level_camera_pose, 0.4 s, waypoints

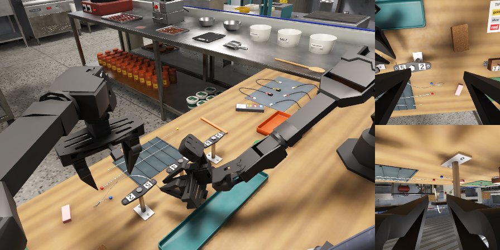R -76 481 450, -89 41 21, -23 2 -97, 22. L -164 358 362, -3 100 0, -79 -2 -61, 66. Camera 559, -2 56 83, 100 4 0
R481620363411541521477502403022 L459590341497600500421498439066

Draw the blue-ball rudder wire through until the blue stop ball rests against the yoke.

R480622363412541522478506403015
